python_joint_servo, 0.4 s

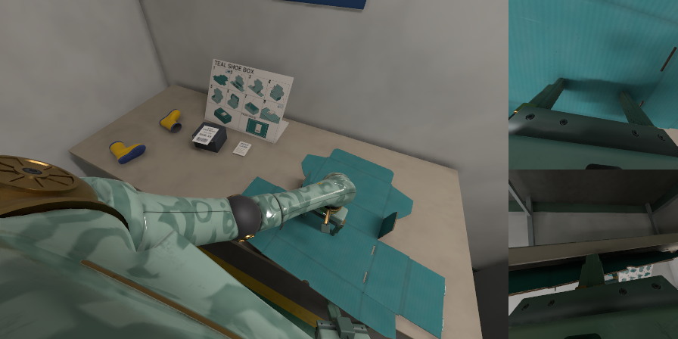R joints 1 37 -69 107 -34 -45 87, 286 -80 798, 71 41 -58, -50 87 0, 0. L joints 40 -8 -36 48 45 -99 62, 485 40 796, -1 0 -100, 0 100 0, 100. Torso joints 423. Base. Head 35 50. Camera 101 44 1456, 53 37 -76, 57 -82 0
right.servo_j([0.025, 0.652, -1.208, 1.866, -0.594, -0.785, 1.524])
right.gripper.move(0.000)
left.servo_j([0.697, -0.141, -0.620, 0.829, 0.794, -1.733, 1.085])
left.gripper.move(0.100)
torso.move(0.423)
base.move(0.000, 0.000, 0.000)
head.move(0.611, 0.871)

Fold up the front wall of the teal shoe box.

right.servo_j([0.223, 0.702, -1.220, 2.050, -0.130, -0.971, 1.320])
left.servo_j([0.701, -0.142, -0.627, 0.800, 0.788, -1.704, 1.069])
